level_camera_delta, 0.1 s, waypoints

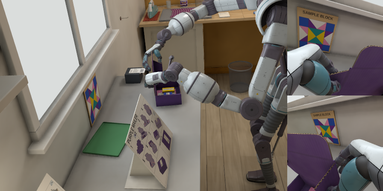R -38 948 2090, 10 74 -67, -99 -1 -16, 46, tips 20 25 153, 30 91 155, 5 91 154. L -47 944 1850, -3 71 70, 100 0 4, 0, tips 22 -48 153, 31 -65 155, 6 -67 154. Base. Camera 1941, -6 48 87, 99 11 0

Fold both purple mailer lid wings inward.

R497501483501502500501t501500500i500500500 L500500500500500500501t505486496i499512495m501504497 B500500500
